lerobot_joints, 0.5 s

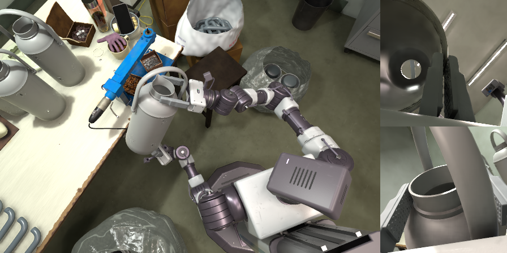R joints 69 4 -60 112 0 -30 -98, 478 241 1009, 35 85 39, 92 -25 -29, 84. L joints 6 2 6 92 70 77 -33, 365 364 753, -8 19 98, -95 -32 -2, 5. Torso joints 375. Camera 113 253 1663, 31 -7 -95, -34 -94 -4
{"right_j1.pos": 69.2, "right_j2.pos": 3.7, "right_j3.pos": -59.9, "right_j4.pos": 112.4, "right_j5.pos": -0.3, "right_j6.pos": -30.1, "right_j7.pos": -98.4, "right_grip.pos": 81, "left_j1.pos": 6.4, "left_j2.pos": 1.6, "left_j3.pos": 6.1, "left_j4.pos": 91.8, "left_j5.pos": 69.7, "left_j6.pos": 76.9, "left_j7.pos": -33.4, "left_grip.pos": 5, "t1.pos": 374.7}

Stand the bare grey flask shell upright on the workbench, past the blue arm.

{"right_j1.pos": 71.1, "right_j2.pos": -10.6, "right_j3.pos": -65.1, "right_j4.pos": 97.8, "right_j5.pos": 4.1, "right_j6.pos": -14.0, "right_j7.pos": -109.5, "right_grip.pos": 72, "left_j1.pos": 22.6, "left_j2.pos": -2.1, "left_j3.pos": 41.2, "left_j4.pos": 80.6, "left_j5.pos": 61.2, "left_j6.pos": 89.6, "left_j7.pos": -13.0, "left_grip.pos": 0, "t1.pos": 374.9}
